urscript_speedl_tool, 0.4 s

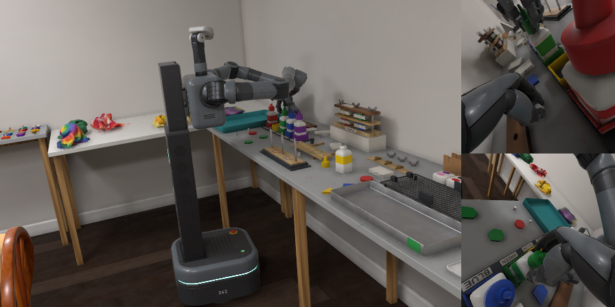R 258 540 2469, 1 100 0, -70 1 72, 44, tips 17 17 124, 26 77 124, 6 77 125, -13 40 66. L 307 650 2627, 0 100 1, -34 0 94, 4, tips 17 -36 123, 24 -57 124, 6 -57 124, -14 -42 57. Base. Camera 669, -3 29 96, 100 10 0

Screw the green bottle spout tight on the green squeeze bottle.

speedl(in_tool([-0.001, 0.002, -0.002, -0.02, 0.00, -0.37]), a=5) # right
rq_move(174) # right
set_thumb([0.000, 0.017, 0.000]) # right
set_index([-0.001, -0.017, 0.000]) # right
set_middle([0.000, -0.023, -0.002]) # right
set_ring([0.000, 0.000, 0.000]) # right
speedl(in_tool([0.000, 0.000, 0.000, 0.00, 0.00, 0.00]), a=5) # left
rq_move(255) # left
set_thumb([0.000, 0.000, 0.000]) # left
set_index([0.000, 0.000, 0.000]) # left
set_middle([0.000, 0.000, 0.000]) # left
set_ring([0.000, 0.000, 0.000]) # left
set_base([0.000, 0.000, 0.000])
